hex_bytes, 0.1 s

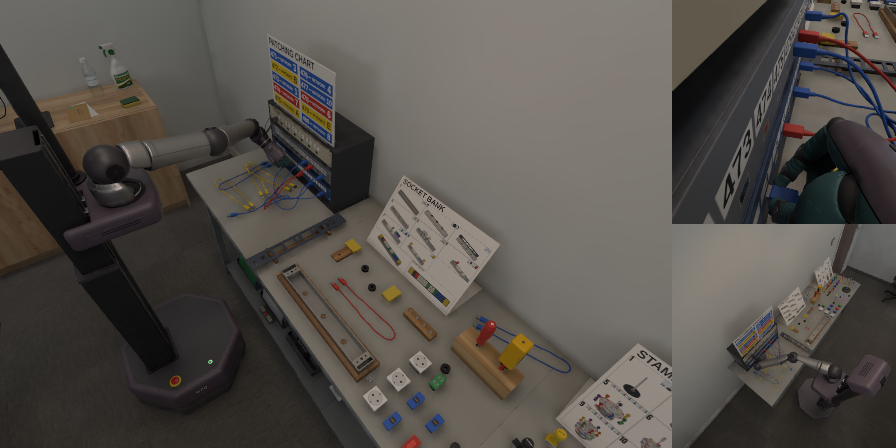R -193 987 1396, 48 84 26, 49 -1 -87, 0, tips 12 37 123, 16 59 126, 7 45 63, -10 43 56, -22 42 51. Base. Camera 1842, 2 70 71, 100 -2 0

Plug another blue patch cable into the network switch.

80A7FD80D800800800FFF7F48057F8800800800800800800800800800800800800800800800
